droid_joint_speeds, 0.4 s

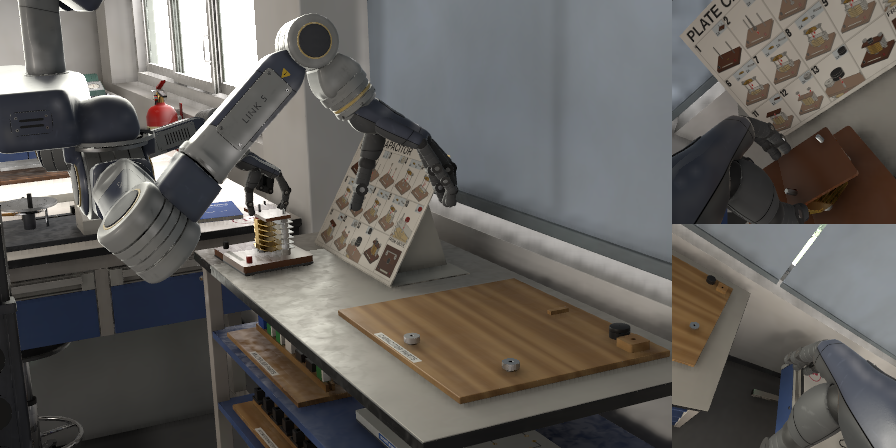R joints 90 91 -48 93 82 -97 14, 401 -490 360, 0 0 -100, 97 -26 0, 96, tips 15 -12 123, 21 106 124, 4 106 125, -13 107 122, -28 104 102. L joints 71 73 -69 59 74 -63 -15, 559 542 126, 0 -1 -100, -100 -6 0, 58, tips 15 -8 125, 23 -81 126, 6 -81 125, -10 -42 57, -22 -41 52. Torso joints 616. Base. Camera -169 -1663 651, 37 90 -24, 92 -39 -5

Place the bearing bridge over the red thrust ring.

[-0.01, 0.00, 0.00, 0.00, 0.00, 0.00, 0.00, 0.00, 0.000, 0.000, 0.000, 0.000, 0.000, 0.000, 0.000, 0.000, 0.000, 0.000, 0.000, 0.000, 0.000, 0.000, 0.000, -0.02, -0.01, 0.01, -0.05, 0.01, 0.01, -0.04, 0.55, 0.000, 0.000, 0.000, 0.000, 0.000, 0.000, 0.000, 0.000, 0.000, 0.000, 0.000, 0.000, 0.000, 0.000, 0.000, 0.000, 0.000, 0.000, 0.000]
